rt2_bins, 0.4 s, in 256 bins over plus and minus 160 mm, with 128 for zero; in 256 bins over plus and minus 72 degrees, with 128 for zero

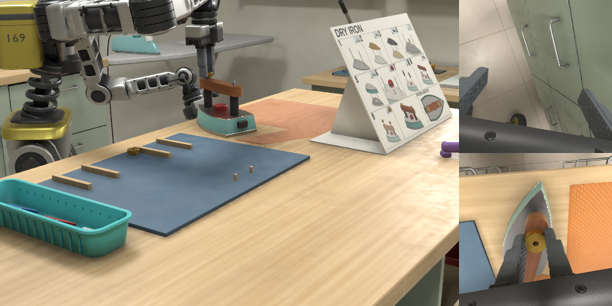R 406 -167 1038, 3 -1 -100, 61 79 1, 23. L 445 195 761, 29 -30 -91, 19 -91 36, 110. Base. Camera 229 -1784 1316, 14 95 -29, 99 -15 -2

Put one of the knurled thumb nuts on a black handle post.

0 128 128 128 130 129 44 234 128 128 128 128 128 128 0 128 128 128
